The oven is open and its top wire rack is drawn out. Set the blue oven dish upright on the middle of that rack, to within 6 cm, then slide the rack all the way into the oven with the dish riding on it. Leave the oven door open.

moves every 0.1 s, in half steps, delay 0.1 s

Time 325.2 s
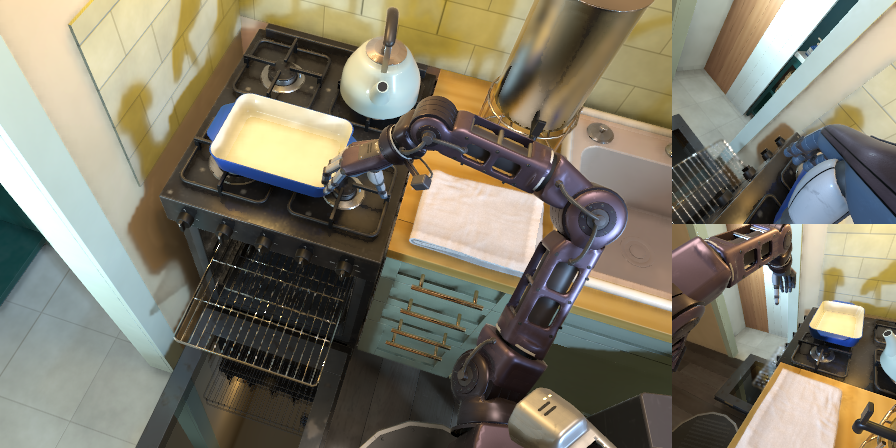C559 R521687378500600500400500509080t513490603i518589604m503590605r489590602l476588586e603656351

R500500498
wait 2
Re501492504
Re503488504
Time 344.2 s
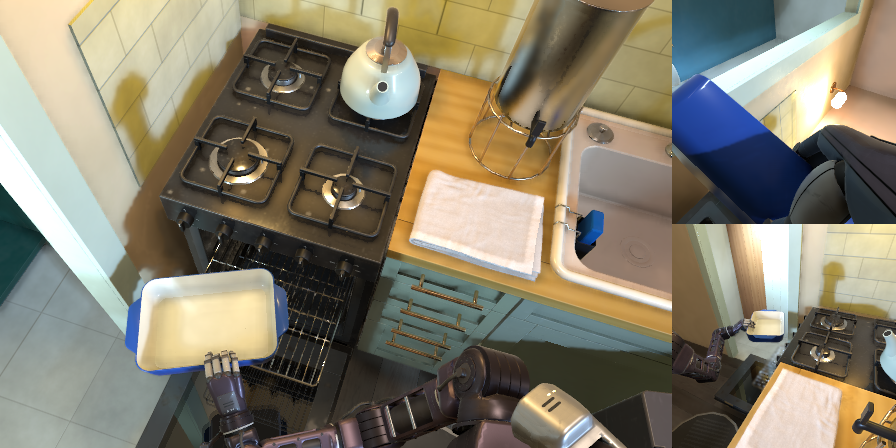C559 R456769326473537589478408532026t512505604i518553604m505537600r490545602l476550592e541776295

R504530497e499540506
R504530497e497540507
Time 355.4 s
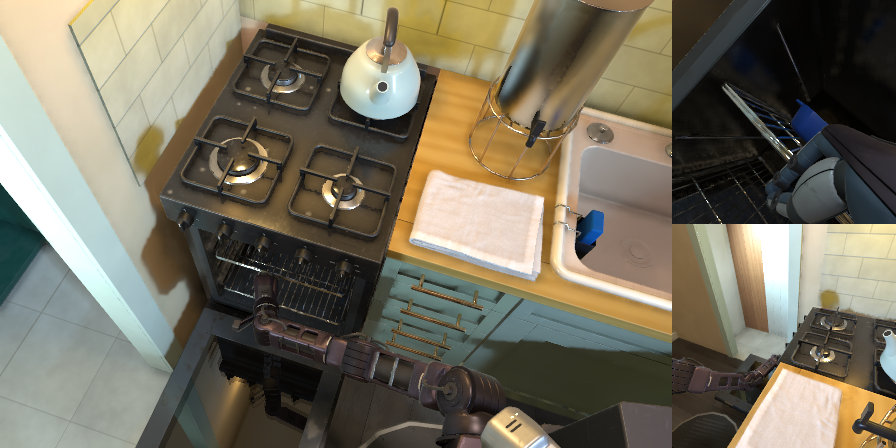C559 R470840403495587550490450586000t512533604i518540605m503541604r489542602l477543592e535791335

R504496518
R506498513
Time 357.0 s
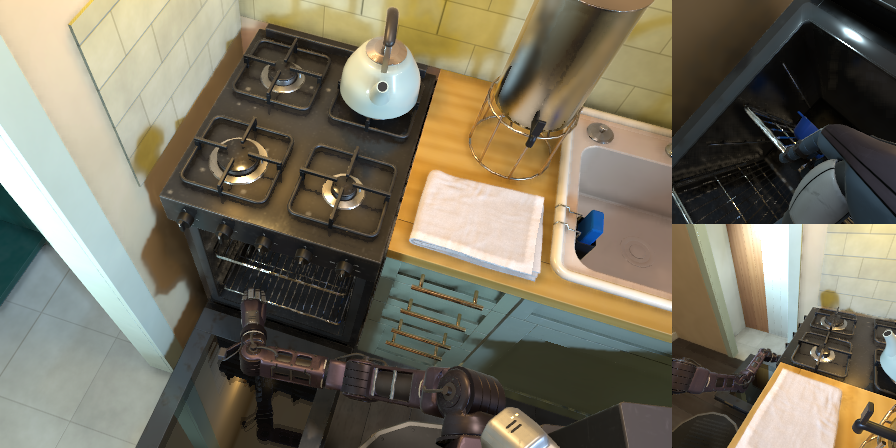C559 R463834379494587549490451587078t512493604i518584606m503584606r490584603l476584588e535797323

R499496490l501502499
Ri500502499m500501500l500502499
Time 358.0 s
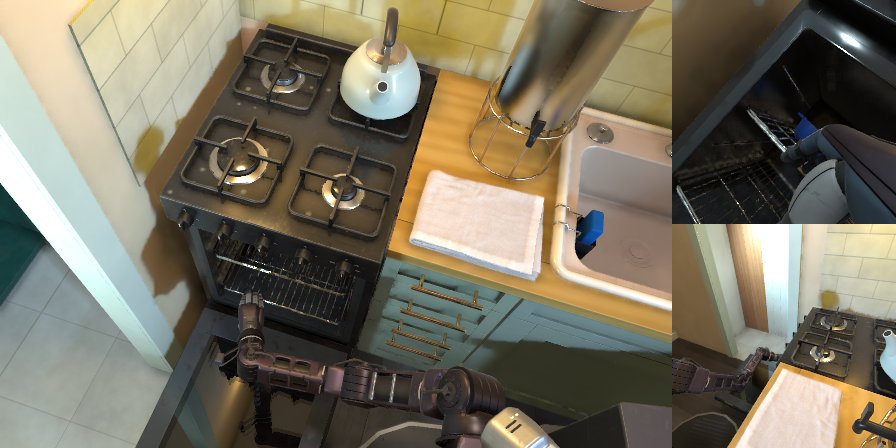C559 R463833378494587549490451587078t513494604i518582606m503586605r490586602l476586587e534797322

hold
hold
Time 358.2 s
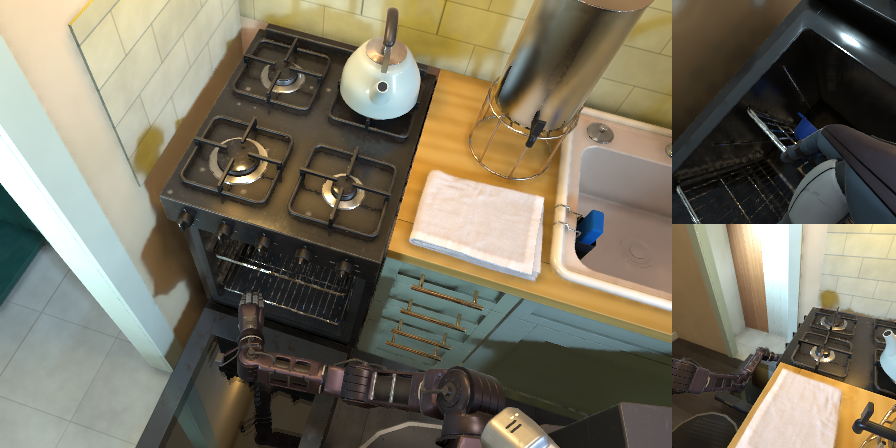C559 R463833378494587549490451587078t513494604i518582606m503586605r490586602l476586587e534797322

done
